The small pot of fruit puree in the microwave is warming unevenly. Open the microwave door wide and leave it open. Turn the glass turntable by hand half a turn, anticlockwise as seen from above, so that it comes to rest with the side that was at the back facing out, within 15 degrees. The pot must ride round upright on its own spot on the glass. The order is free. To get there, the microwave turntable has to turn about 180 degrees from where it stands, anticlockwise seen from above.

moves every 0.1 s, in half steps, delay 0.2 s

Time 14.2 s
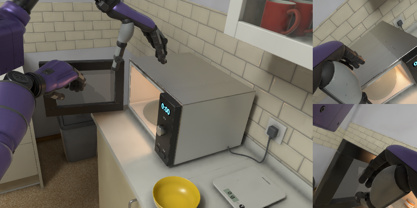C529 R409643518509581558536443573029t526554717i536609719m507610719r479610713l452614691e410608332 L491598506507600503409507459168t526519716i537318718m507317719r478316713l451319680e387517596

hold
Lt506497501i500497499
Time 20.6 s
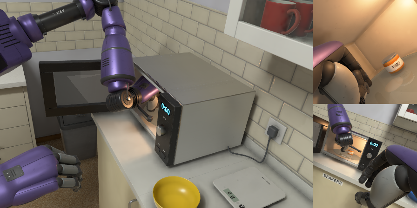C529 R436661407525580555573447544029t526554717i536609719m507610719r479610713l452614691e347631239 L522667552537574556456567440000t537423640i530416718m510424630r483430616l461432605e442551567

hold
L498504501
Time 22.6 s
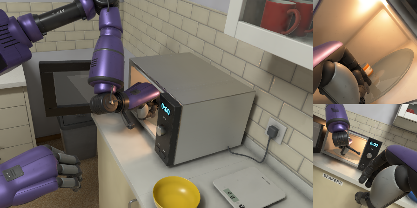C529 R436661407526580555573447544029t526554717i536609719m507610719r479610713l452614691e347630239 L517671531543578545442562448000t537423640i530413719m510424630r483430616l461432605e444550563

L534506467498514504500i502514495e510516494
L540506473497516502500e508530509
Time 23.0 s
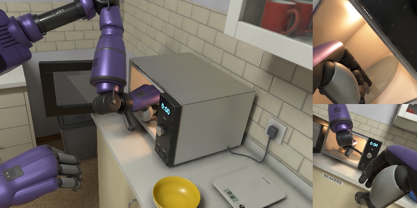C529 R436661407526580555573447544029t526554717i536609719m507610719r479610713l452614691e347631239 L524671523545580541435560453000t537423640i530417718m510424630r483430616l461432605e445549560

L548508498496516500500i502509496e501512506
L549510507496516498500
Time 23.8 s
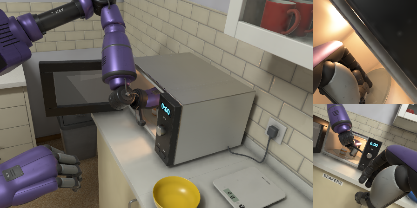C529 R436661407526580555572447544029t526554717i536609719m507610719r479610713l452614691e347631239 L544670524552580531428560465000t537423640i531423715m510424630r483430616l461432605e440551571

L501514506i501507497
hold
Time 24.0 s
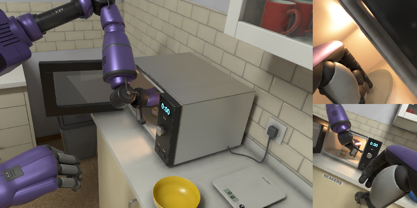C529 R436661407526580555572447544029t526554717i536609719m507610719r479610713l452614691e347631239 L545670525553580530428560466000t537423640i532425714m510424630r483430616l461432605e439551573

hold
L497504502
L493494500
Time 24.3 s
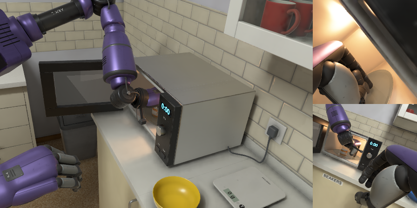C529 R436661407526580555573447544029t526554717i536609719m507610719r479610713l452614691e347631239 L545670525553579529428561466000t537423640i532425714m510424630r483430616l461432605e439551573

L482488490499496503500
L470486481501492502500e526494454
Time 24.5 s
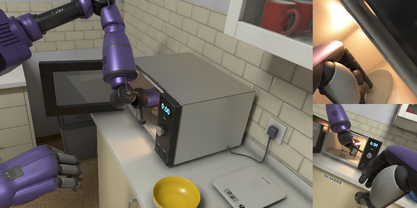C529 R436661407526580555573447544029t526554717i536609719m507610719r479610713l452614691e347631239 L545670525553580529428561466000t537423640i532426714m510424630r483430616l461432605e439551573

L466488479501490502500i500499500
L472496485501492502500i498490505
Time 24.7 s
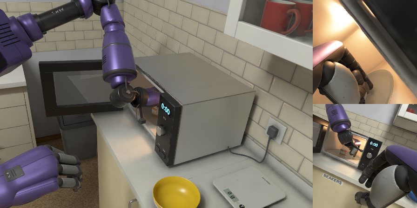C529 R436661407525580555573447544029t526554717i536609719m507610719r479610713l452614691e347631239 L544669525552580529428560465000t537423640i532429713m510424630r483430616l461432605e438550573

L483504496i498487506
L494508501i498489505
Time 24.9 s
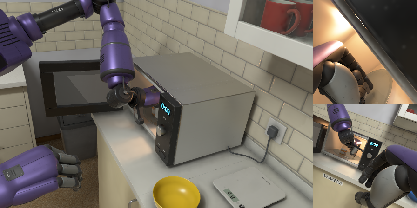C529 R436661407525580555573447544029t526554717i536609719m507610719r479610713l452614691e347630239 L540668522551580531429560462000t537423640i533430712m510424630r483430616l461432605e440549570

L498512501i499496502
L498514501i500499500
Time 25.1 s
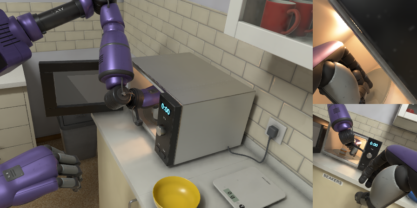C529 R436661407525580555573447544029t526554717i536609719m507610719r479610713l452614691e347630239 L538668521550580532430560461000t537423640i531421716m510424630r483430616l461432605e441549569

L497512502
L497510502
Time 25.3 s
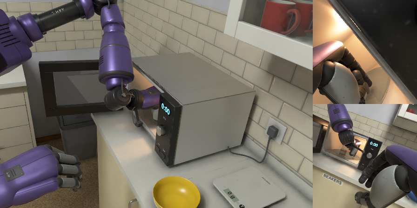C529 R436661407525580555573447544029t526554717i536609719m507610719r479610713l452614691e347630239 L538669521550580532430559461000t537423640i530416718m510424630r483430616l461432605e441550568

L503508505i499497501
L511508510500504500500i499497501
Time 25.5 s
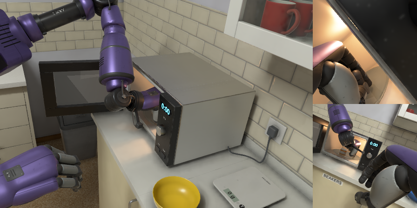C529 R436661407525580555573447544029t526554717i536609719m507610719r479610713l452614691e347630239 L538671521550580533430560461000t537423640i530416718m510424630r483430616l461432605e442551568

L522508517500506500500
L527506525500508500500
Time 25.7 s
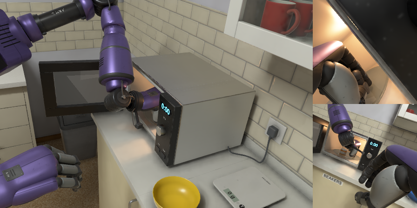C529 R436661407526580555573447544029t526554717i536609719m507610719r479610713l452614691e347630239 L539671521550580533430560461000t537423640i530414718m510424630r483430616l461432605e442551568

L525504525500508500500
L514504519499506498500i500503499
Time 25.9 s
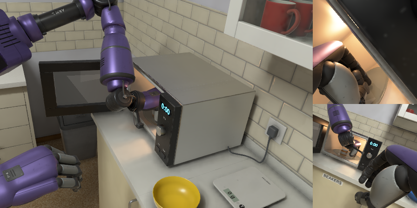C529 R436661407525580555573447544029t526554717i536609719m507610719r479610713l452614691e347631239 L541671522551580532429560463000t537423640i529411719m510424630r483430616l461432605e442551569

Li501505499
L499504503i501505498
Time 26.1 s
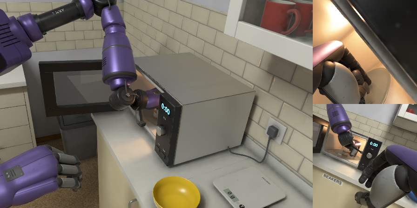C529 R436661407526580555573447544029t526554717i536609719m507610719r479610713l452614691e347631239 L544671524552580531428560465000t537423640i529410720m510424630r483430616l461432605e440551572

Li501506498
Li501509497
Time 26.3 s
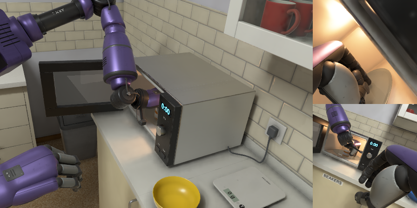C529 R436661407525580555573447544029t526554717i536609719m507610719r479610713l452614691e347631239 L545671525553580529428560466000t537423640i529410720m510424630r483430616l461432605e439552573

Li502510497
L497504502i502510497
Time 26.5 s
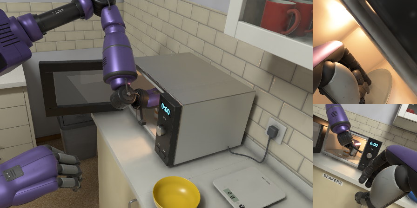C529 R436661407526580555573447544029t526554717i536609719m507610719r479610713l452614691e347630239 L545671525553580530428561466000t537423640i529412719m510424630r483430616l461432605e439552573

L497492502i502511496e510496482
L497482502i501510496
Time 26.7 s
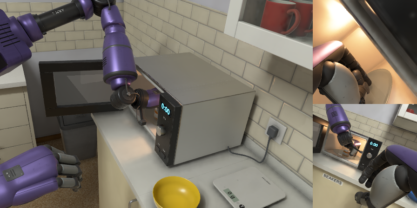C529 R436661407525580555573447544029t526554717i536609719m507610719r479610713l452614691e347630239 L545671525553579530428561466000t537423640i530414719m510424630r483430616l461432605e439552573

L497484499
L494488494i500503499
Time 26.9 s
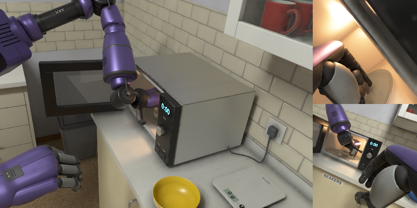C529 R436661407525580555573447544029t526554717i536609719m507610719r479610713l452614691e347631239 L545670525553579529428561466000t537423640i531418717m510424630r483430616l461432605e439551573

L485492483502498499500i499497501
L472494470502498496500i499496502
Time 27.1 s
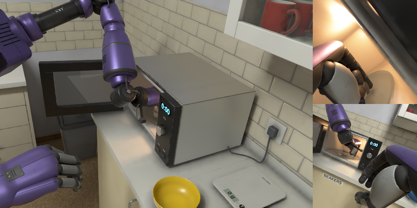C529 R436661407525580555573447544029t526554717i536609719m507610719r479610713l452614691e347630239 L545669525553580529428560466000t537423640i532425714m510424630r483430616l461432605e438550574

L458494458503496493500i499496502
L446496451503496493500i500497501e543510429
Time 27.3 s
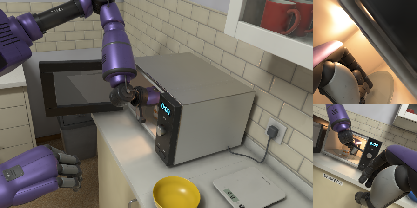C529 R436661407525580555573447544029t526554717i536609719m507610719r479610713l452614691e347630239 L544668523553580529428560465000t537423641i531422716m510424630r483430616l461432605e439549573

L432498448502498496500i499495502e539506429
L421500448502498499500
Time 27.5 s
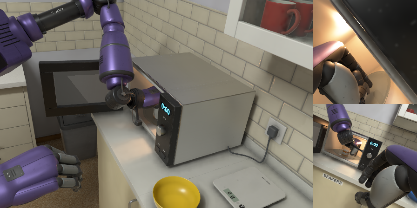C529 R436661407525580555573447544029t526554717i536609719m507610719r479610713l452614691e347630239 L540667519554578530430562465000t537424641i531421716m510424630r483430616l461432605e441550569

L414498452
L411498451i500499500
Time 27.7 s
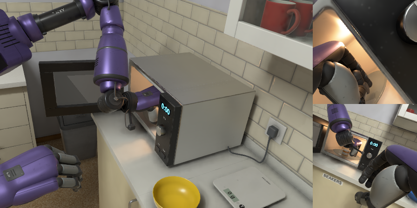C529 R436661407525580555573447544029t526554717i536609719m507610719r479610713l452614691e347630239 L533667513556577531432564465000t537423640i531418717m510424630r483430616l461432605e444549563

L411496454
L411492454499498506500
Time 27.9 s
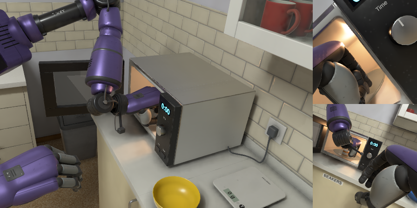C529 R436661407525580555573447544029t526554717i536609719m507610719r479610713l452614691e347630239 L526667509556576532432565465000t537423640i530418718m510424630r483430616l461432605e446550559

L415478461494498513500e504490476
L419462468490496518500i499497501e488472503
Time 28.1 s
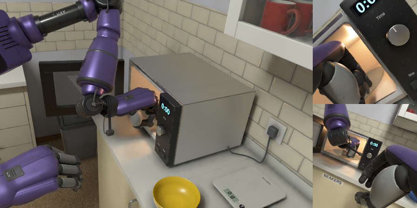C529 R436661407525580555573447544029t526554717i536609719m507610719r479610713l452614691e347630239 L515666503557576532433565465000t537423641i531419717m510424630r483430616l461432605e448551555

L424446476486496523500e469462531
L432438481485496526500e459460551
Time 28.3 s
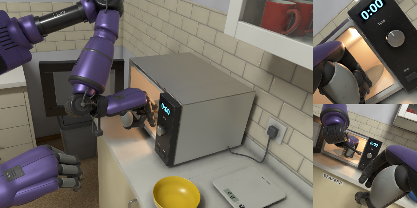C529 R436661407525580555573447544029t526554717i536609719m507610719r479610713l452614691e347630239 L505664498554578530431562463000t537424641i531419717m510424630r483430616l461432605e449550552

L446430484485498526500
L457432487489500523500
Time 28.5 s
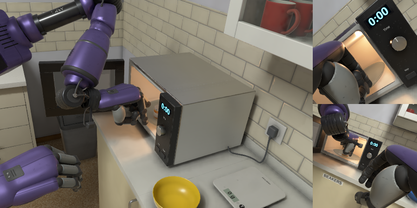C529 R436661407525580555573447544029t526554717i536609719m507610719r479610713l452614691e347630239 L497659495548583527428555459000t537423641i530419717m510424630r483430616l461432605e445545556

L471444492492500517500
L481462495495500510500
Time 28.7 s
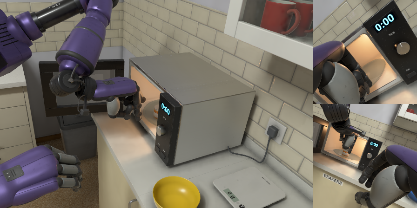C529 R436661407525580555573447544029t526554717i536609719m507610719r479610713l452614691e347630239 L490653493541588523424547455000t537423641i530418717m510424630r483430616l461432605e440541563

L492482498497500507500
hold
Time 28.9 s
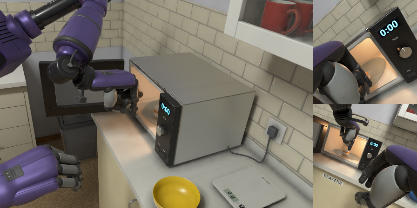C529 R436661407525580555572447544029t526554717i536609719m507610719r479610713l452614691e347630239 L487648492536591520421541454000t537423640i530418717m510424630r483430616l461432605e435537568

hold
hold
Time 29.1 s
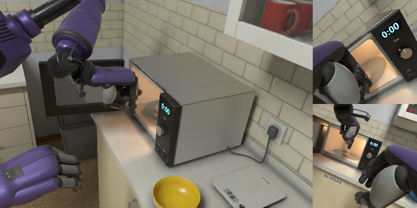C529 R436661407525580555573447544029t526554717i536609719m507610719r479610713l452614691e347631239 L486645492533593519420538454000t537423640i530418717m510424630r483430616l461432605e433536570

L496498500
hold
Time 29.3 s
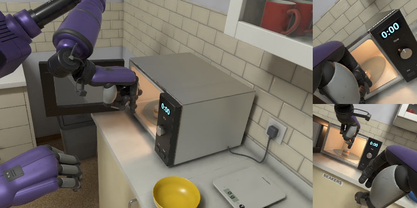C529 R436661407525580555573447544029t526554717i536609719m507610719r479610713l452614691e347631239 L486645492532593519420537454000t537423640i530418717m510424630r483430616l461432605e432536570

hold
hold
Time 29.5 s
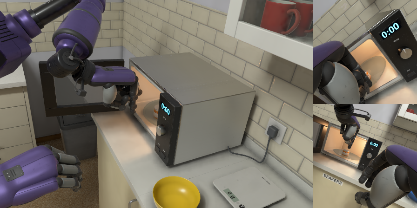C529 R436661407525580555573447544029t526554717i536609719m507610719r479610713l452614691e347631239 L486645492532593519420537454000t537423640i530418717m510424630r483430616l461432605e432536570

hold
hold
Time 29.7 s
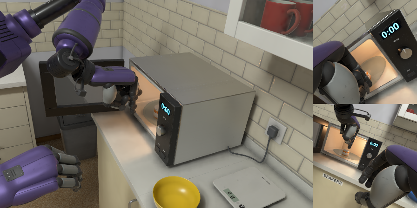C529 R436661407525580555573447544029t526554717i536609719m507610719r479610713l452614691e347631239 L486645492532593519420537454000t537423640i530418717m510424630r483430616l461432605e433536570

hold
hold
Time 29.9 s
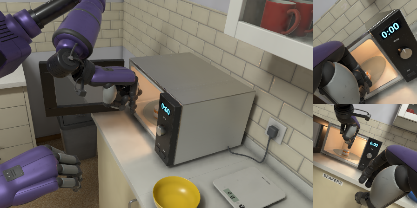C529 R436661407525580555573447544029t526554717i536609719m507610719r479610713l452614691e347631239 L486645492532593519420537454000t537423640i530418717m510424630r483430616l461432605e433536570

hold
hold
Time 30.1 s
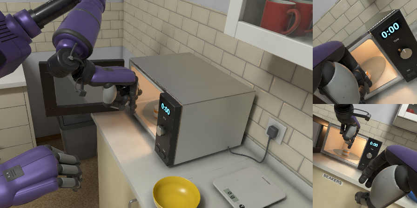C529 R436661407525580555573447544029t526554717i536609719m507610719r479610713l452614691e347631239 L486645492532593519420537454000t537423640i530418717m510424630r483430616l461432605e433536570

done
